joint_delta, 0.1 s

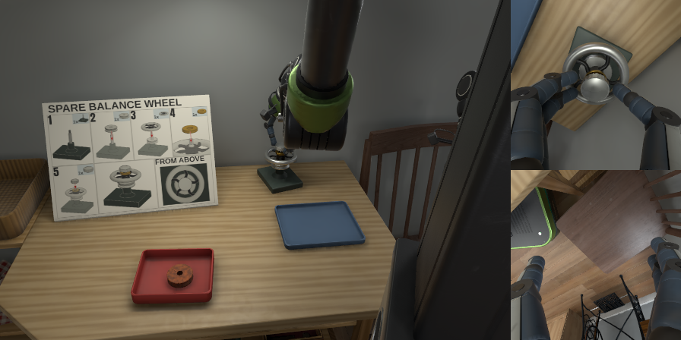R joints -20 38 40 14 -116 22, 566 -21 120, 0 0 -100, 100 0 0, 126, tips 0 -75 146, 12 74 147, -12 74 147. L joints 17 20 71 -30 -65 -127, 595 432 124, -1 -1 -100, 45 89 -2, 42, tips 0 30 145, 12 -30 147, -12 -30 146. Torso joints 721. Base. Camera -332 151 640, 79 31 -53, 37 -93 2

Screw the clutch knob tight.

R500499501500499500500 L479574387403300857511t500505500i500495500m500494500 B500500500
